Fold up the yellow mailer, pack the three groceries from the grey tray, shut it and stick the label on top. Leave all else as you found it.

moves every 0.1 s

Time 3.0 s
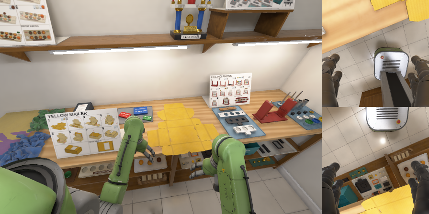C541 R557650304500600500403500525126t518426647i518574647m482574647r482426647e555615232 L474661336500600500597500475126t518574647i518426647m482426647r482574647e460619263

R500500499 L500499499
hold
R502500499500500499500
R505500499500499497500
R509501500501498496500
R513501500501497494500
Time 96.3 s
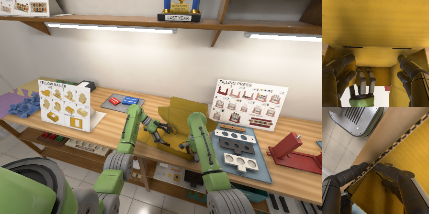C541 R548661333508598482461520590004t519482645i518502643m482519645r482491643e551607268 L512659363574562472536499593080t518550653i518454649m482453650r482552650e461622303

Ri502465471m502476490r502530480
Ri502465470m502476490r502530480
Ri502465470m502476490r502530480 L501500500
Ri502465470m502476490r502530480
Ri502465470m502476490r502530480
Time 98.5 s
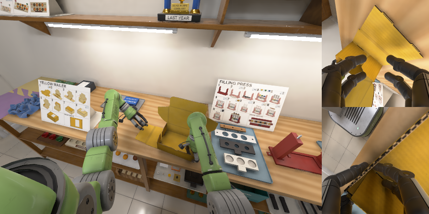C541 R548661333508598482461519590004t519482645i518502643m482519645r482491643e551607268 L475648379568569475481549585036t519527646i518475646m482474646r482527646e447599318

R500501498499500501500i502465470m503476490r502530480 L487497505480478509500t500501501i500496501m500497501r500502501e493492508
R501500498500499503500i502465470m503476490r502530480e500499502 L487497505480478509500t500501500e494497507
R502500498500499504500i502465470m503476490r502530480e503501499 L487498505480478509500
R502499498501500505500i502465470m503476490r502530480 L487497505480478509500
R502500497501500506500i502465470m503476490r502530481 L488499504481479508500
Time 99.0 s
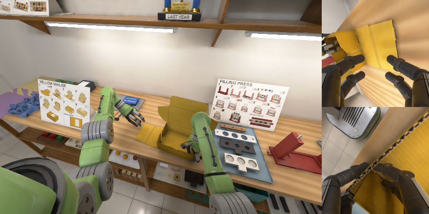C541 R548659333502599485460514591004t519482644i518502644m482519645r482492643e552607266 L467646382567570476444569546039t519528647i518472647m482472647r482528647e443593322

R503500497501499507500i502465470m503476490r502529481 L490502504484481507500
R503500498501499507500i502464469m503475489r502528481 L494509502488486506500
R502499498501500507500i502464469m503475489r502528482 L499515499493492504500
R502500498501500507500i502464469m503475489r502528482 L504521497
R502500498501499506500i502464469m503475489r502528482 L506525497
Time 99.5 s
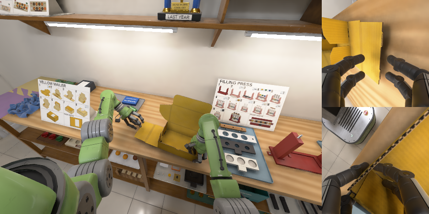C541 R549659332491599489459507591004t519482644i518502644m482519645r482492642e555609263 L466654383567571476433571524039t519528646i518472647m482472647r482528647e442594324

Ri502464468m503475489r502528482 L504519497
Ri502464468m503475489r502528482 L502508498
Ri502464468m503475489r502528482
Ri502464468m503475489r502528482
Ri502464468m503475489r502528482
Ri502464468m503475489r502528482
Ri502464468m503475489r502528482
Ri502464468m503475489r502527482 L501498499
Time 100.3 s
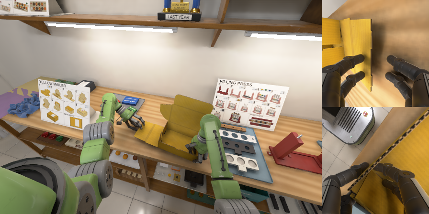C541 R549659332490599489458506591004t519482644i518502644m482519645r482492642e555609262 L466658383567571477433570524039t519528646i518472647m482472647r482528647e443598324

Ri502464468m503475489r502527482
Ri502464468m503475489r502527483 L501498498
Ri502464468m503475489r502527483
Ri502464468m503475489r502527483
Ri502464467m503475489r502527483 L502499498
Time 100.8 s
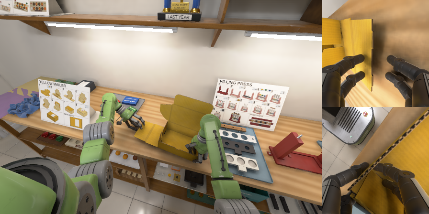C541 R549659332490599489458506591004t519482644i518502644m482519645r482492642e555609262 L467657383567571477433570524039t519528646i518472647m482472647r482528647e443597323

Ri502464467m503475489r502527483 L509499493500499500500e505509493
Ri502464467m503475489r502527483 L515498488e509516485
Ri502464467m503475489r502527483 L517497485500499498500
R500501499499500501500i502464467m503475489r502527483 L516494486499498495500
R499501499498500498500i502464467m503475489r502527483 L510487489498498489500e498504494
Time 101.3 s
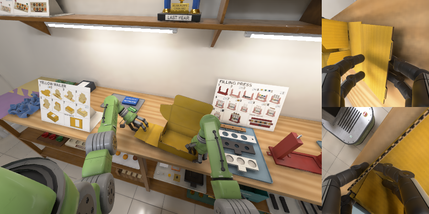C541 R549660333491599489459506591004t519482644i518502644m482520645r482492642e555609263 L474656377570568478436574522040t519528646i518472647m482472647r482528647e446603316

R498501500497500494500i502464467m503475489r502527483 L505480492497499484500e493502499
R497502500496500492500i502464467m503475489r502527483 L505476495497499484500e493500501
R497502500495500492500i502464467m503475489r502527483e497498507 L507472496498500487500e497496500
R497502500495499492500i502464467m503475489r503527483 L511470495498500490500
R498502500495499491500i502464467m503475489r503528483 L514471494498501491500e502495500
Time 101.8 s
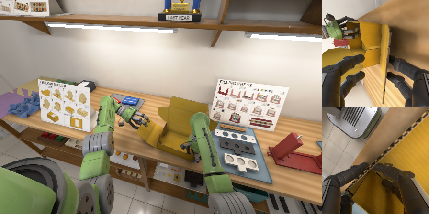C541 R548660333505598483460517590004t519482644i518502643m482519645r482491643e552608266 L478642375584548477455587518041t519529647i518472647m482472647r482529647e444603315

R498502499495500491500i502464467m503476489r503528482 L517472494497501489500r500498500e503500500
R498502499496500492500i502464468m503476489r503529482 L519475493496501486500t500498500
R499502499497500495500i502464468m503476489r503529481 L522478492495501484500r500499500e504503500
Ri502465469m503476489r503530480 L524481491495501483500e506509498
Ri502465470m503476490r503531480 L528486490494501483500e509513496
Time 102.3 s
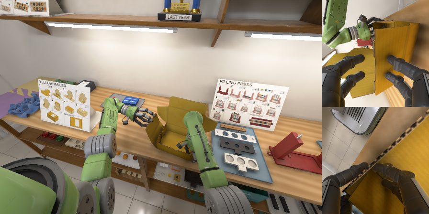C541 R547660333513597480462524589004t519481645i518501642m482519645r482490644e550606269 L490629371594523473480597512040t519528647i518472647m482472647r482528647e446604313

Ri502465470m503476490r503531480 L529491489494500483500
Ri502465470m503476490r503531480 L530499488495500483500
Ri502465470m503476490r503531480 L528506489496500486500
Ri502465470m503476490r503531480 L520516492499500495500
Ri502465470m503476489r503531479 L512521495502500504500
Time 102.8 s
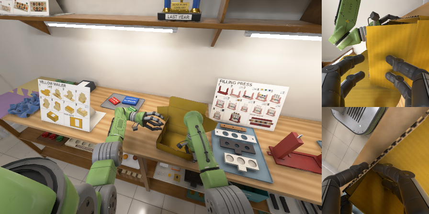C541 R547660333513597480462523589004t519481645i518501642m482519645r482490644e549606269 L502631367596503472499600506036t519524646i518472647m482472647r482528647e452612310

Ri502465470m503476489r503531479 L507516497504500513500
Ri502465470m503476489r503531479 L505509497506500519500t499505501
Ri502465471m503476490r503531479 L504505497507500522500t499508502
Ri502465471m503476490r503531479 L505503497506499520500t500510503r500501500
Ri502465471m503476490r503531479 L504502498504499513500t500512503r500502500
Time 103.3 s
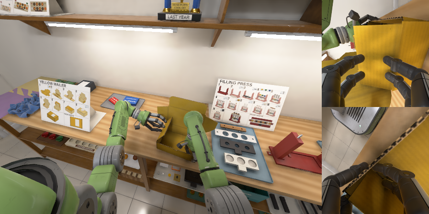C541 R547660333513597480462523589004t519481645i518501642m482519645r482490644e550606270 L504635367590535474468593515033t518521645i518472647m482472647r482527647e455612306

R501502499i502465471m503476490r503531479 Lt500513503r500501500
Ri502465471m503476490r503531479 L501503499500500501500t500514503
Ri502465471m503476490r503531479 Lt500515503
Ri502465471m503476489r503531478 Lt500515503
Ri502466471m503476489r503531478 Lt500515503
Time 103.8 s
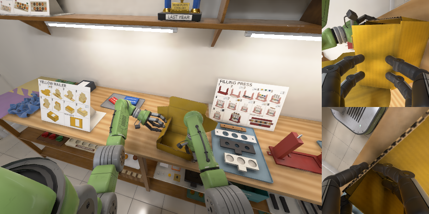C541 R548660334513597480462524589004t519481645i518501642m482519645r482490644e550606270 L504635367589537474466593516037t518525645i518472647m482472647r482528647e455612306

Ri502466472m503476490r503531479 L503502497501500504500t500517503i500497500m500497500r500503500
Ri502466472m503476490r503531479 L502501495505500519500t500524502i500491500m500492500r500508500
Ri502466472m503476490r503531479 L501502494509499531500t500531500i500486500m500487500r500513500
Ri502466472m503476490r503532478 L502500496510499529500t500517498i500481500m500483500r500517500
Ri502466472m503476490r503532478 L502503497508499521500t500502499i500481499
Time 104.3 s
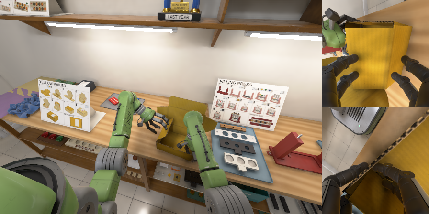C541 R547660334513597480462523589004t519481645i518501642m482519645r482490644e549606270 L504637366569570481435572525081t518555646i518458647m482457647r482543647e459609303

Ri502466472m503476489r503531478 L503507498505499512500t500494500i500483499
Ri502466472m503476489r503531478 L504509498503500506500t500494500i500488498
Ri502466472m503476489r503532478 L506510497502500503500i500492499
Ri502466473m503476490r503532478 L507510497t500498500i500496500
Ri502466473m503476490r503532478 L507511496499500498500i500499500
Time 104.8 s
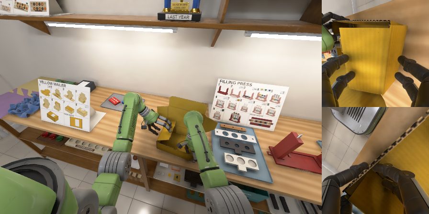C541 R547660333513597480462523589004t519481645i518501642m482519645r482490644e550606270 L506642365563576484429565527089t518548646i518443645m482453647r482547647e462612300

Ri502466473m503476490r503532478 L507510497498500496500i500505501
Ri502466473m503476490r503532478 L504506498498500497500i500508501
Ri502466473m503476490r503532478 Lm500499500
Ri502466473m503476490r503532478
Ri502466473m503476489r503532477 Li500504501
Ri502466473m503476489r503532477 L501501499502500503500t500498500i500505501m500503500r500497500
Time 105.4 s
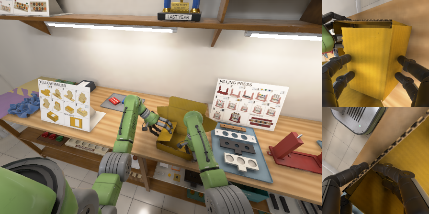C541 R547660334513597480462523589004t519481645i518501642m482519645r482490644e549606270 L508644364566573482432569525083t518548647i518448646m482452647r482547647e462614300

Ri502466473m503476489r503532477 L503504498507499512500t500493500i500510500m500509500r500491500
Ri502467473m503476489r503532477 L505506497510498519500t500489500i500512500m500511500r500488500
Ri502467474m503476490r503532477 L504507497510498519500i500512500m500512500r500488500
Ri502467474m503476490r503532477 L502509499509498516500t500499500i500512500m500512500r500488500
Ri502467474m503476490r503532477 L501512499509499516500t500503500i500512500m500512500r500501500
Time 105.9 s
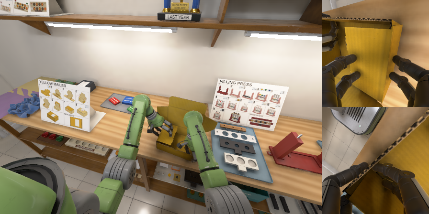C541 R547660334513597480462523589004t519481645i518501642m482519645r482490644e549606270 L508648364544590495416543531063t518538647i518459647m482464647r482534647e467617295

Ri502467474m503476489r503532477 L500514499509499517500t500499500i500501500m500501500r500499500
Ri502467474m503476489r503532477 L499515500509498515500t500492499i500506499m500507498r500492498
Ri502467474m503476489r503532477 L498515500507498513500t500490499i500505499m500506498r500489498
Ri502467474m503476489r503532476 L496514500505499511500t500492499i500507499m500508498r500490498
Ri502467474m503476489r503532476 L496511501503500508500t500494499i500507499m500508499r500493499
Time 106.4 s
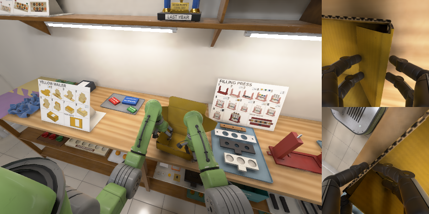C541 R547660334513597480462523589004t519481645i518501642m482519645r482490644e549606270 L507656365520598509407516533047t518531646i518468646m482472645r482525645e471622291

Ri502467474m503476489r503532476 L496508501502500505500t500495499i500506499m500508499r500494499
Ri502467474m503476489r503532476 L496506501501500503500t500495500i500505500m500507500r500495500
Ri502467474m503476489r503532476 L495504501t500495500i500505499m500508499r500495499
Ri502467474m503476489r503532476 L495501501t500495500i500506499m500509499r500494499
Rt498526487i502467474m503476489r503532476 Lt500494499i500508498m500511498r500492498
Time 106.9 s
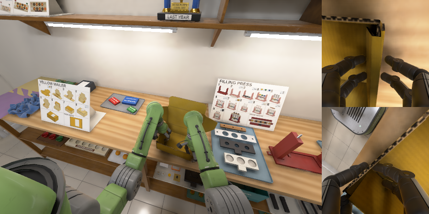C541 R547660334513597480462523589004t519481645i518501642m482519645r482490644e549606270 L504659365515598510406511534031t518523645i518476645m482478645r482517644e471623291

Ri502467475m503476489r503532476 L498499500t500494499i500509499m500512497r500492498
Rt499525488i502467475m503476490r503532477 Lt500493498i500510498m500514496r500492498
Ri502467475m503476489r503532476 Lt500494499i500510498m500515496r500491498
Ri502467475m503475489r503532476 Lt500495499i500510497m500516495r500490497
Rt498525487i502467475m503475489r503532476 Lt500496499i500511497m500517495r500488496
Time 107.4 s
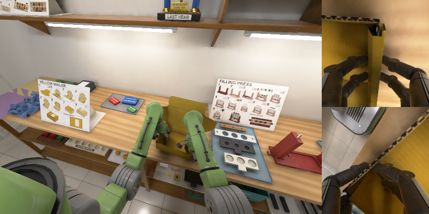C541 R547660334512597480462523589004t519481645i518501642m482519645r482490644e549606270 L504658365515598510406511534019t518516644i518481644m482481645r482513644e471623290

Ri502467475m503475489r503532476 Lt500495498i500512496m500518494r500487495
Ri502467475m503476489r503532476 Lt500494498i500513495m500518493r500486494
Ri502467475m503476489r503532476 Li500513495m500519492r500485493
Ri502467475m503475489r503532476 Lt500493497i500513495m500519492r500484493
Ri502468475m503476489r503532476 Lt500493497i500512495m500519492r500483492
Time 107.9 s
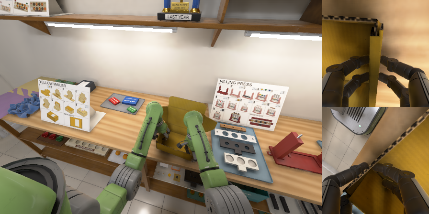C541 R547660334513597480462523589005t519481645i518501642m482519645r482490644e549606270 L504659366515598510406511534011t518513643i518487643m482486644r482511643e471623290

Ri502468476m503476489r503532476 Lt500493497r500483492
Ri502468476m503476489r503532476 Lt500489496i500513495m500518493r500479491
Ri502468476m503476489r503532476 Lt500490497i500512496m500516494r500482492
Ri502468476m503476489r503533476 Lt500496499i500505498m500507498r500492497
Ri502468476m503476489r503533476 Lt500501499i500499499m500500499r500501499
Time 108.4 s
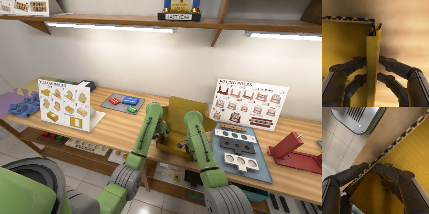C541 R547660333513597480462523589005t519481645i518501642m482519645r482490644e550606270 L504659366515598511406511533005t518511643i518490642m482489644r482509644e471623290

Ri502468476m503476489r503533475 Lt500502499m500499499r500502499
Ri502468476m503475489r503533475 Lt500502499i500498499m500498499r500502499
Ri502468476m503475489r503533475 Lt500502500i500498500m500498500r500502500
Ri502468476m503475489r503533475 Lt500505500i500495501m500495500r500504500
Ri502468476m503475489r502533475 Lt500510502i500489503m500489502r500512502
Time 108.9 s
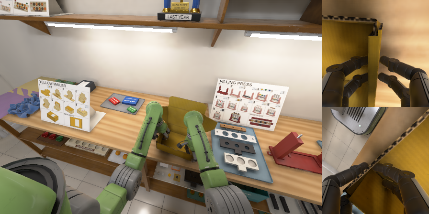C541 R547660334513597480462523589005t519481645i518501642m482519645r482490644e549606270 L504658366515598510406511534013t518516643i518487642m482486644r482514643e471623290

Ri502468476m503475489r502533475 Lt500510503i500488504m500488503r500512503
Ri502468476m503475489r502533475 Lt500508502i500490503r500510502
Ri502468477m503475489r502533475 Lt500504501i500494502m500495501r500506501
Ri502468477m503475489r502533475 Lt500503501i500496501m500497500
Ri502468477m503475489r502533475 Lm500498500r500502501
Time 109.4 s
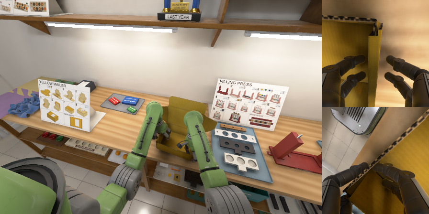C541 R547660334513597480462523589005t519481645i518501642m482519645r482490644e549606270 L504658366515598510406511534038t518527646i518473646m482473646r482527646e471623290

Ri502468477m503475489r502533475
Ri502468477m503475489r502533475
Ri502469477m503475489r502533475
Ri502469477m503475489r502533475
Ri502469477m503475489r502533475
Ri502469477m503475489r502533475
Ri502469478m503475489r502533475
Ri502469478m503475489r502533475
Ri502469478m503475489r502533475
Ri502469478m503475489r502533475 L499500500
Ri502469478m503475489r502533475
Ri502469478m503475489r502533474
Ri502469478m503475489r502533474 L500500499
Ri502469478m503475489r502533474
Ri502469478m503475489r502533474 L500493499
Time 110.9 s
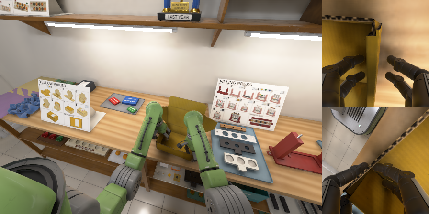C541 R547660334513597480462523589005t519481645i518501642m482519645r482490644e549606270 L504659366515598510406511534039t518528646i518473646m482473646r482528647e471623290

Ri502469478m503475489r502533474 L500478499e502492506
Rt499525487i502469478m503475489r502533474 L500465500
Ri502469478m503475489r502533474 L501461500499500501500
Ri502469478m503475489r502533474 L506465499496500502500
Ri502469479m503475489r502533474 L514475496492501503500
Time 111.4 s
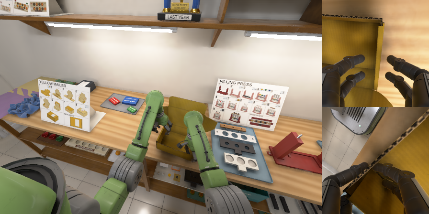C541 R547660334513597480462523589005t519481645i518502642m482519645r482490644e549606270 L505642365514599507406511533039t518528646i518473646m482473646r482528647e473614294

Rt499526487i502469479m503475489r502533474 L519487495491501504500
Ri502469479m503475489r502533474 L515499495493500503500
Ri502470479m503475489r502533474 L508507496496500501500
Ri502470479m503475489r502533474 L502510498498500500500
Ri502470479m503475489r502533474 L500510499
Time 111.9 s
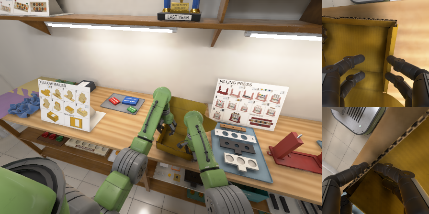C541 R547660334512597480462523589004t519481645i518502643m482520645r482491644e549606270 L510642364510600498406510533039t518527646i518473646m482473646r482527646e477606298

Ri502469479m503475489r502533474 L500513499
Ri502469479m503475489r502533474 L501516499r500502501
Ri502469479m503475489r502533474 Lr500503501
Ri502469479m503475489r502533474 Lt500503502r500505501
Ri502469479m503475489r502533474 Lr500505502
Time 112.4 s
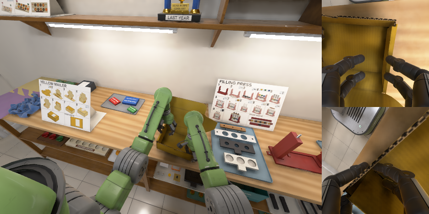C541 R547660334512597480462523590004t519481645i518502643m482520645r482491644e550606271 L510643365508600499406508533037t519526645i518473646m482473646r482525645e477607300

Ri502470479m503475489r502533474 Lt500504503r500506502
Ri502470479m503475489r502533474
Ri502470479m503475489r502533474 Lt500505504r500507503
Rt499516493i502480489m502484494r502522486 L501513498r500507503
Rt500503499i500496498m500497499r500504498 L501508498
Rt500499500i500501500m500501500r500499500 L500506498t499505502r500507502
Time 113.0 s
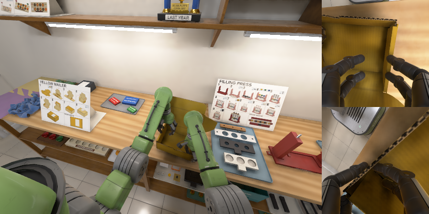C541 R547660334513597480462523589006t519480645i518502642m482520645r482489644e549606271 L511642365508600498406508533039t519528647i518473646m482473646r482528647e477606300

Rt500499500i500502500m500502500r500499500 L500506498
Rt500499500i500503501m500503501r500499500
Rt500498500i500503501r500498500
Rt499492501i500512502m500508501r500488501
Rt499489501i500519503m500509501r500484502
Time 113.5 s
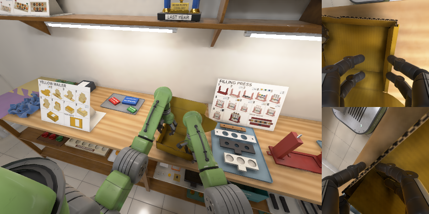C541 R547660333514597479462525589019t519474646i518510644m482526646r482482645e549606271 L511642364509600498406509533040t519529647i518473646m482473646r482529647e477606299

Rt499493501i500520503m500510501r500487502 Lr500504500
Rt500499501i500514502m500507500
Rt500503500 Lt499502500r500503500
Rt500503500i500504500m500503500
Lt499502500r500501500
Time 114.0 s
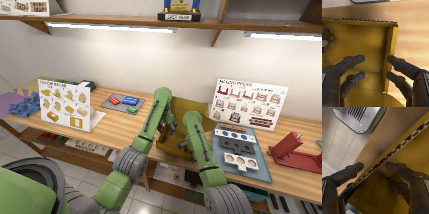C541 R547660333514597479462525589039t519472646i518527646m482534646r482473646e549606271 L511642364509600498406509533040t518529647i518473646m482473646r482531647e477606299

R500500499501500500500t500502500i500497500r500503500 Lt500497500i500503500m500503500r500498500
R500499498505500503500t500507500i500490500r500509500 Lt500495500i500504500m500504500r500495500
R500497498509500506500t500511500i500489500m500500501r500512500 L500503499m500504500
R501496498511500507500t500511500i500489500m500500501r500512500 L503494498499500496500t500495500i500504500m500504500r500495500e498492500
R501496497511500507500t500504500i500495500r500505500 L507485498498500493500t500496500i500504500m500504500r500496500
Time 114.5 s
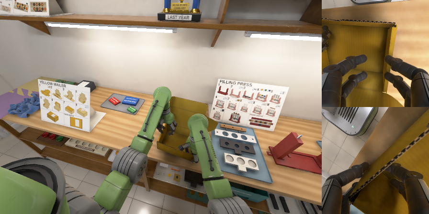C541 R547660333506599492461510591016t519483646i518515647m482536647r482483647e551610263 L512641363512599496406513532029t518523646i518477646m482477646r482525646e477605298

R501496496511500507500t500504500i500496500m500499499r500499499 L514486498497499486500t500495500i500504500m500504500r500495500
R501497496509500506500t500506498i500491497m500487498r500511496 L519493498495498479500t500495500i500504500m500504500r500496500
R500498498506500504500t500517492i500475487m500470491r500527487 L522498498493498475500t500496500i500504500m500504500r500496500
Rt500526485i500464476m500456482r500540476 L524500499492497473500t500495500i500504500m500504500r500495500
R499500500t500521488i500468478m500469487r500532480 L525501499492497473500t500496500i500504500m500504500
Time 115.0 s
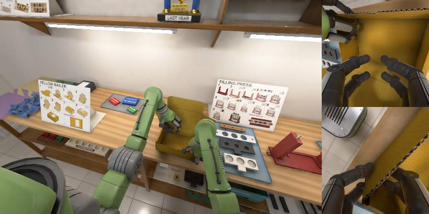C541 R547659332498600503460496592001t519491643i518508644m482521644r482493643e553615255 L524638363550586487418551525016t518515646i518483646m482483646r482518646e472606300

Rt499521488i500468478m500472488r500530481 L525501498492497473500t500496500i500504500m500504500r500496500
Rt499515492i500474484m500483494r500522487 L525501497492498473500t500495500i500504500m500504500r500495500
Rt499511494i500479488m500488496r500518491 L526501497493498474500i500504500m500504500
Rt499511495i500479489m500488497r500517492 L527501495493498477500t500495500i500504500m500504500r500495500
Ri500480489m500488497 L529502493494498480500t500495500i500504500m500504500r500495500
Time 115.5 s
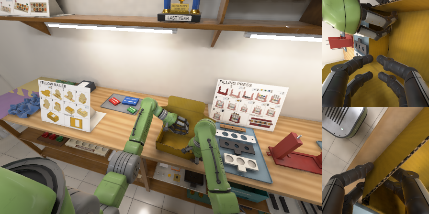C541 R547659332498600503460497592001t519491644i518508644m482522645r482493644e553615256 L539638361582554480448584513003t518508646i518489646m482489646r482512646e470614300

L531503490496499484500t500495500i500504500m500504500r500495500
Rt499513493i500477487m500484494r500519489 L533503487497500487500i500504500m500504500r500495500
Rt499510495i500481490m500489496r500515492 L533503486498500490500i500504500m500504500r500495500
L530504487498499493500i500505500m500504500r500495500
Ri500482490m500490497r500514493 L520507490499499495500t500492496i500511495m500510495r500490495
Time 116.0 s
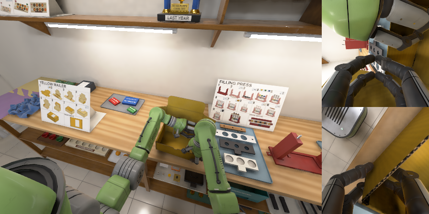C541 R547659332498600503460497592001t519491644i518508644m482522645r482493644e553615255 L556639356591536478465593508000t518506647i518492647m482493647r482506647e473619297

L510510494t500489495i500514493m500514493r500486493
L503512497500500499500t500495498i500505497m500505497r500496497
L500512499m500504498r500496498
Rt499511495i500480489m501488496r500516492 L500515499t500497499i500505498m500504498r500498499
Rt499513494i500477487m501484495r500519490 L500517498t500487493i500524488m500523488r500483491
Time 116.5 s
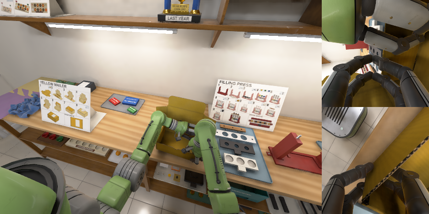C541 R548660333499600503460497592002t519491644i518508644m482523645r482493644e553615256 L558644356592534479467594509000t519499645i518489647m482489647r482500643e474621297

Rt499515492i500474484m501481493r500522488 L500515498t500479486i500539475m500538475r500472480
Rt499516491i500472483m501479492r501523486 Lt500477483i500545467m500544468r500468475
Ri501473483m501481492r501522487 Lr500470477
Rt499514492i501474484m501482493r501521488 Lt500480485
Rt500500501i500497497m500502500r500495500
Rt500500501i500507499m500504500r500489501
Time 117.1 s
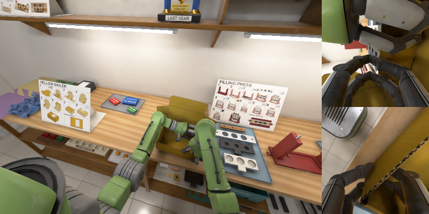C541 R547660333498600503460497592002t519491644i518508644m482522645r482492644e553615256 L557645356592534479467594509000t519495642i518488647m482489647r482497641e474622297

Rt500501500m500505500
Ri500507498r500489501
Ri500509500m500500499r500498501
Ri500508501m500496499r500503500
Ri500505502m500492500r500506500
